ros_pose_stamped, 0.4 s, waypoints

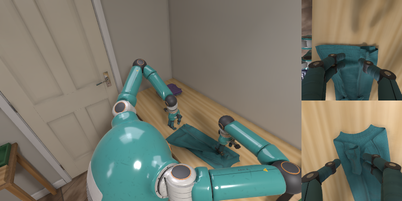R 493 -131 851, 19 -1 -98, -98 7 -19, 50, tips 0 -34 145, 12 33 146, -12 33 146. L 391 187 851, 16 3 -99, 98 15 16, 29, tips 0 23 146, 12 -22 147, -12 -22 147. Base. Camera -89 -435 1654, 36 72 -59, 84 -52 -12
right_pose: {position: {x: 0.4930, y: -0.1314, z: 0.8510}, orientation: {x: -0.679, y: 0.728, z: -0.071, w: 0.067}}
right_gripper: {position: 0.0499}
right_thumb: {thumb_x: 0.0000, thumb_y: -0.0341, thumb_z: 0.1452}
right_index: {index_x: 0.0115, index_y: 0.0328, index_z: 0.1465}
right_middle: {middle_x: -0.0115, middle_y: 0.0329, middle_z: 0.1465}
left_pose: {position: {x: 0.3910, y: 0.1874, z: 0.8507}, orientation: {x: 0.649, y: 0.756, z: 0.062, w: 0.052}}
left_gripper: {position: 0.0286}
left_thumb: {thumb_x: 0.0000, thumb_y: 0.0232, thumb_z: 0.1456}
left_index: {index_x: 0.0115, index_y: -0.0224, index_z: 0.1465}
left_middle: {middle_x: -0.0115, middle_y: -0.0225, middle_z: 0.1467}
base: {forward: 0.0000, left: 0.0000, turn_left: 0.000}

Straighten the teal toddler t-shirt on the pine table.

right_pose: {position: {x: 0.5162, y: -0.1344, z: 0.8361}, orientation: {x: -0.710, y: 0.703, z: -0.024, w: 0.026}}
right_gripper: {position: 0.0500}
right_thumb: {thumb_x: 0.0000, thumb_y: -0.0340, thumb_z: 0.1452}
right_index: {index_x: 0.0115, index_y: 0.0332, index_z: 0.1464}
right_middle: {middle_x: -0.0115, middle_y: 0.0330, middle_z: 0.1464}
left_pose: {position: {x: 0.3646, y: 0.1839, z: 0.8458}, orientation: {x: 0.636, y: 0.771, z: 0.021, w: 0.016}}
left_gripper: {position: 0.0289}
left_thumb: {thumb_x: 0.0000, thumb_y: 0.0233, thumb_z: 0.1460}
left_index: {index_x: 0.0115, index_y: -0.0225, index_z: 0.1468}
left_middle: {middle_x: -0.0115, middle_y: -0.0233, middle_z: 0.1466}
base: {forward: 0.0000, left: 0.0001, turn_left: 0.000}
